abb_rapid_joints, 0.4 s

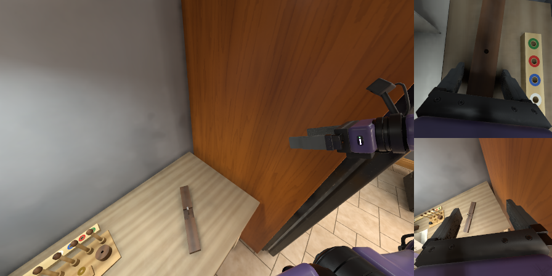R joints -26 64 -89 137 74 114 -17, 323 -360 1337, 76 31 -57, 28 -95 -15, 94. L joints 135 73 -27 83 -99 -44 -32, 214 747 821, -22 53 -82, 93 38 0, 76. Torso joints 838. Base. Camera 131 -25 1566, 74 -24 -63, -31 -95 0
T_ROB_R: MoveAbsJ [-26.2,64.3,-89.2,137.1,73.8,114.4,-16.7], vmax, fine, tool0;
T_ROB_R: g_MoveTo 94.0;
T_ROB_L: MoveAbsJ [135.4,73.4,-27.0,83.3,-98.5,-44.0,-31.6], vmax, fine, tool0;
T_ROB_L: g_MoveTo 76.0;
Set_torso [838.5];
Set_base [0.0,0.0,0.0];

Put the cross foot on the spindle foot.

T_ROB_R: MoveAbsJ [-26.1,64.3,-89.2,137.1,73.8,114.4,-16.7], vmax, fine, tool0;
T_ROB_L: MoveAbsJ [135.1,73.8,-26.5,83.0,-98.8,-44.1,-31.6], vmax, fine, tool0;
T_ROB_L: g_MoveTo 39.7;
Set_base [0.1,0.0,0.0];
